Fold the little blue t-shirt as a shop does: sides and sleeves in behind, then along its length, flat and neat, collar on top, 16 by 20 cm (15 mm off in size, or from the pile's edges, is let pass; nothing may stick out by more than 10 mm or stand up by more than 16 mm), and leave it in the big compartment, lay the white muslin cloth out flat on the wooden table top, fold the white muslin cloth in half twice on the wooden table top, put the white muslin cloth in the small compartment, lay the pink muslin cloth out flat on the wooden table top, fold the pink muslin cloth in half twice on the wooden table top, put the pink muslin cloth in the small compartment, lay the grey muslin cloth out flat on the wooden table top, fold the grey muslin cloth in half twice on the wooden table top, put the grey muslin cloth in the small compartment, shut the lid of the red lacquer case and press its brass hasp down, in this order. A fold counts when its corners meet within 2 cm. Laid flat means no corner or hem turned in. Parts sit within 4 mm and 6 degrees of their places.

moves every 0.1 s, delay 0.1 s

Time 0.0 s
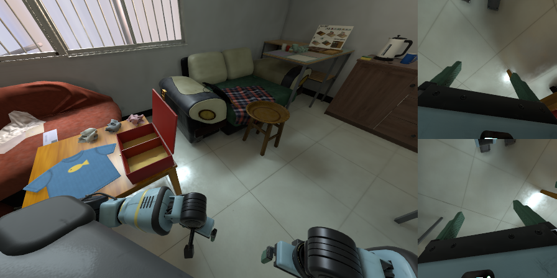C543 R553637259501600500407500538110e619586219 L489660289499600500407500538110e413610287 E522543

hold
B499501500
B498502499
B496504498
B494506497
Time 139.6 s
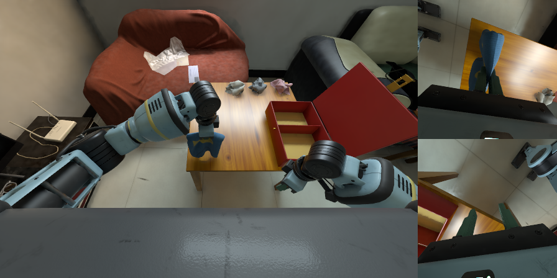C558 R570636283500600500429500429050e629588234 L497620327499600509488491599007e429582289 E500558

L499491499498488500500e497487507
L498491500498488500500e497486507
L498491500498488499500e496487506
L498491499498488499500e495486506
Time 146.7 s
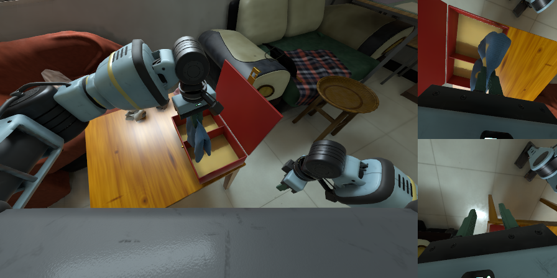C558 R570636283500600500429500429050e629588234 L490597323500600500413500450007e419556297 E500558

B508490485
B504495493
hold
hold
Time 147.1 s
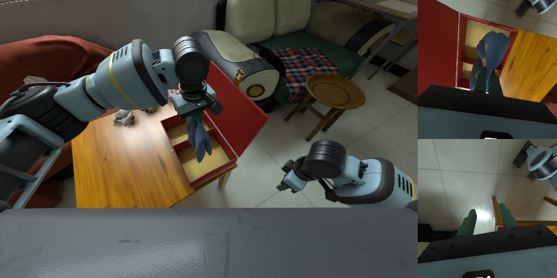C558 R570636283500600500429500429050e629588234 L490597323500600500413500450007e419556297 E500558

hold
hold
hold
hold
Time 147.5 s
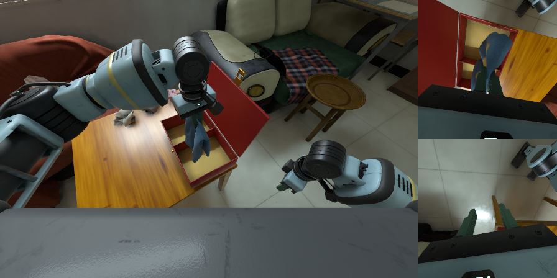C558 R570636283500600500429500429050e629588234 L490597323500600500413500450007e419556297 E500558

hold
hold
hold
hold
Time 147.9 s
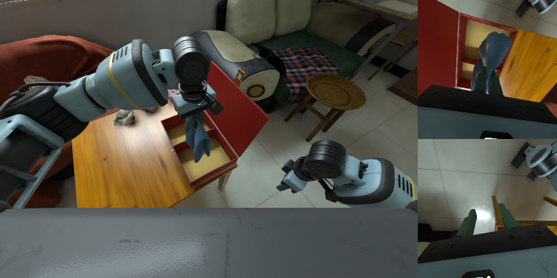C558 R570636283500600500429500429050e629588234 L490597323500600500413500450007e419556297 E500558

hold
hold
hold
hold
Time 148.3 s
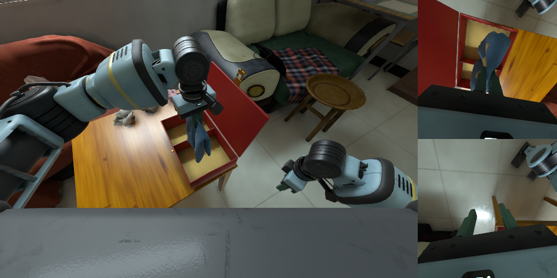C558 R570636283500600500429500429050e629588234 L490597323500600500413500450007e419556297 E500558

hold
hold
hold
hold
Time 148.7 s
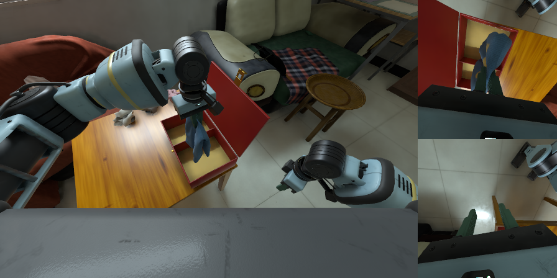C558 R570636283500600500429500429050e629588234 L490597323500600500413500450007e419556297 E500558

hold
hold
hold
hold
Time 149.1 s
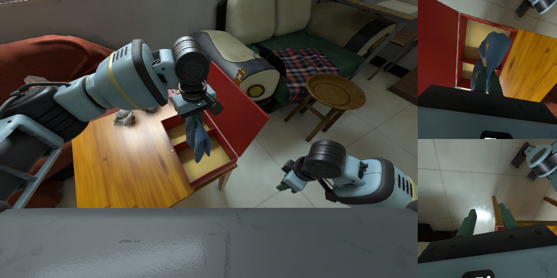C558 R570636283500600500429500429050e629588234 L490597323500600500413500450007e419556297 E500558

hold
hold
hold
hold
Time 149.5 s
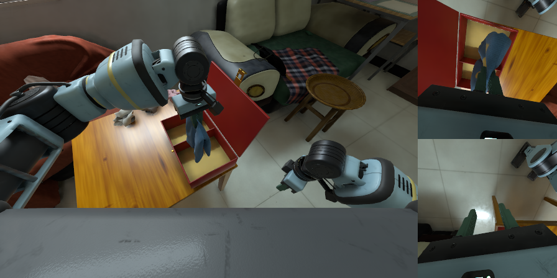C558 R570636283500600500429500429050e629588234 L490597323500600500413500450007e419556297 E500558

hold
hold
hold
hold
hold
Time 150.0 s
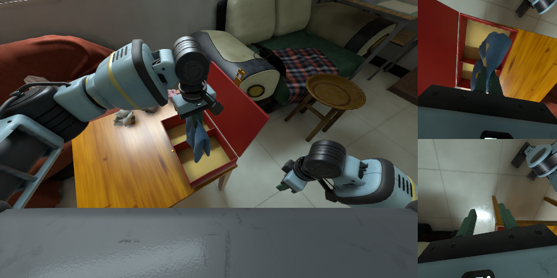C558 R570636283500600500429500429050e629588234 L490597323500600500413500450007e419556297 E500558

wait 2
L503501501501500499500
L506502502501500498500
L509504502502501497500
L512505503502501495500
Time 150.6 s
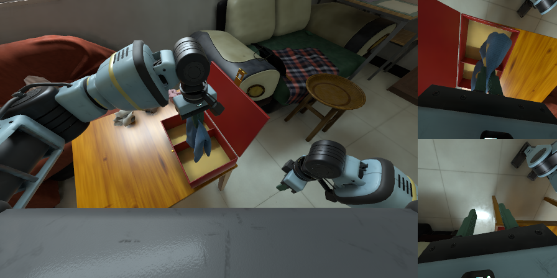C558 R570636283500600500429500429050e629588234 L492598324502600501413502450007e419557297 E500558

L513506504503501494500
L513507505503501494500
L513508504503501494500
L512509505503501494500
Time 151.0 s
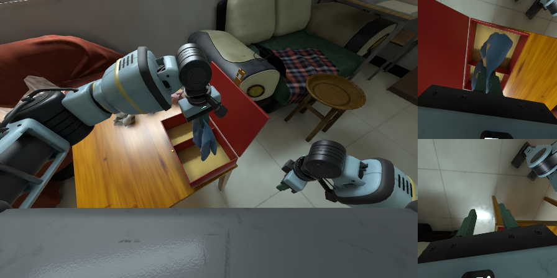C558 R570636283500600500429500429050e629588234 L497601325510599505413512452007e420560296 E500558

L511510504503501495500
L509511504503500495500
L508512504503500495500
L507513505503500496500
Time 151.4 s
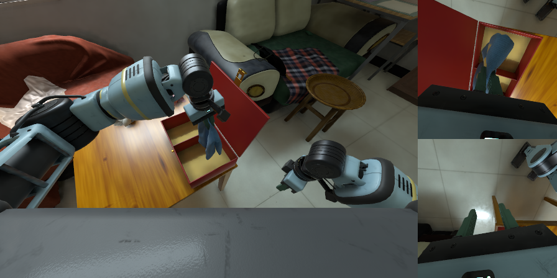C558 R570636283500600500429500429050e629588234 L502606327518598510414521453007e420564295 E500558

L507514504502500496500
L507515503502500495500
L507514504503500495500
L507514504503500495500
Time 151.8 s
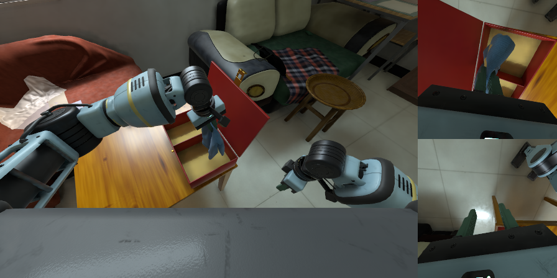C558 R570636283500600500429500429050e629588234 L505612329524596513416528454007e420569294 E500558

L508513504503500496500e500506498
L509512504502500496500
L510510505502500496500
L510510506502500496500
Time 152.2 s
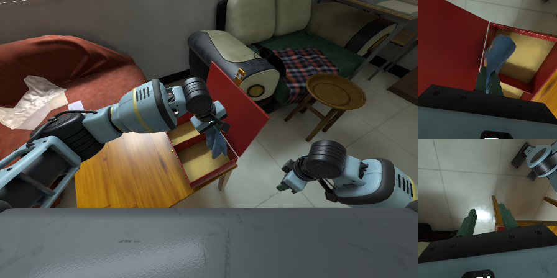C558 R570636283500600500429500429050e629588234 L509617331530594516418534455007e421572293 E500558

L510510506502500497500
L511509506502500497500
L512508506501500497500
L511507506501500497500
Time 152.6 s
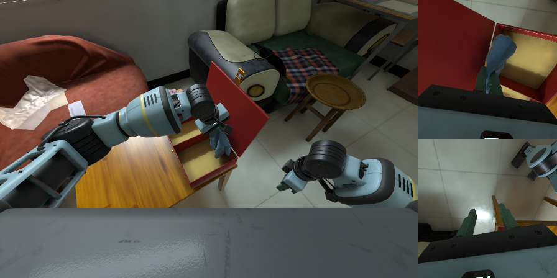C558 R570636283500600500429500429050e629588234 L513622334535592519419539456007e425575292 E500558

L508505505502500498500
L506503503
L504502501
L501501500500500499500
